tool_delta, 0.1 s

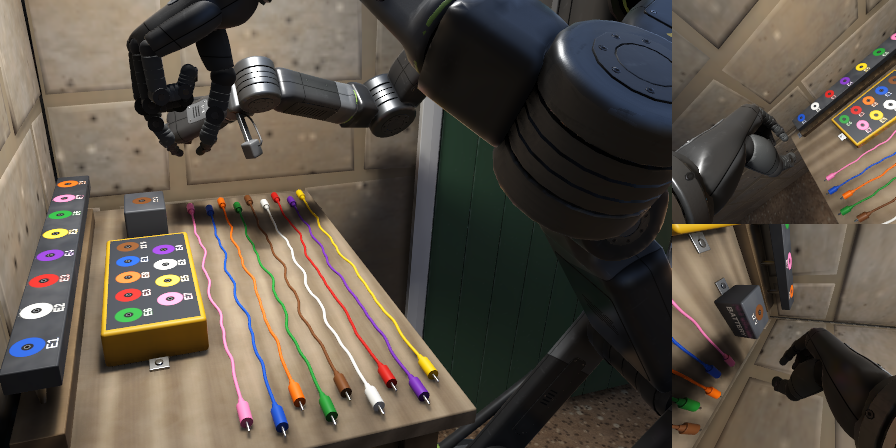R -265 326 1052, -23 68 70, -95 -2 -30, 11, tips 15 28 124, 15 65 126, 6 44 74, -10 40 66, -21 39 60. L -134 144 525, 0 100 0, 98 0 19, 11, tips 15 -28 124, 15 -65 125, 6 -43 75, -10 -40 66, -21 -39 60. Base. Camera 460, 1 41 91, 100 -2 0

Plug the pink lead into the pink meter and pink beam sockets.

R503507519500489498501t500500500i500500500m500500500l500500499 L500500500500500500499t500500500i499499500m500500500r500500500l500500500 B500500500
